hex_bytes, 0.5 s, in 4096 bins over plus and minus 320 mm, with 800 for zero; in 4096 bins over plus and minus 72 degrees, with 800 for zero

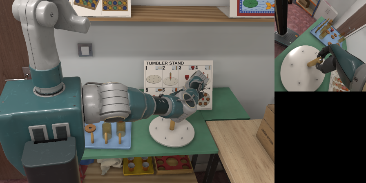R 223 842 1040, 0 100 -2, -99 0 -10, 18, tips 15 30 124, 24 64 125, 7 63 124, -10 40 64, -21 40 58. Base. Camera 1867, 2 56 83, 100 -4 0

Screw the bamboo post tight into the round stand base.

80D8027FE8167FFDA2F858038157F58007F37FB7FB7F57FA8018037E48008057E8800800800
